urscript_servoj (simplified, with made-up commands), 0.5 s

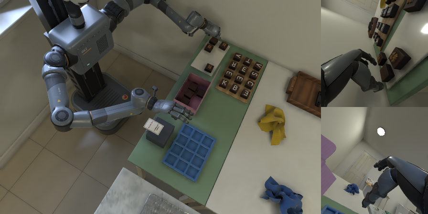R joints 73 55 -77 101 -20 -54 109, 723 -42 244, 85 14 -50, 50 7 86, 96, tips 17 -13 122, 29 106 123, 6 107 125, -18 107 121. L joints -14 79 6 104 28 -52 28, 534 633 67, 8 55 -83, -98 -12 -18, 38, tips 17 -9 124, 27 -83 125, 6 -44 75, -13 -41 66. Torso joints 476. Base. Camera 847 -447 1197, -22 36 -91, 79 61 5
right: servoj([1.2779, 0.9666, -1.3484, 1.7593, -0.3576, -0.9420, 1.8964])
right: rq_move(0)
right: set_thumb([0.017, -0.013, 0.122])
right: set_index([0.029, 0.106, 0.123])
right: set_middle([0.006, 0.107, 0.125])
right: set_ring([-0.018, 0.107, 0.121])
left: servoj([-0.2396, 1.3867, 0.0969, 1.8069, 0.4896, -0.9012, 0.4864])
left: rq_move(155)
left: set_thumb([0.017, -0.009, 0.124])
left: set_index([0.027, -0.083, 0.125])
left: set_middle([0.006, -0.044, 0.075])
left: set_ring([-0.013, -0.041, 0.066])
set_torso([0.476])
set_base([0.000, 0.000, 0.0000])

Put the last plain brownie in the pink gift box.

right: servoj([1.2789, 0.9665, -1.3483, 1.7595, -0.3565, -0.9424, 1.8954])
right: set_index([0.029, 0.106, 0.124])
left: servoj([-0.2362, 1.3852, 0.0936, 1.7898, 0.4783, -0.9157, 0.5016])
left: set_index([0.027, -0.084, 0.125])
set_base([0.000, 0.000, 0.0002])
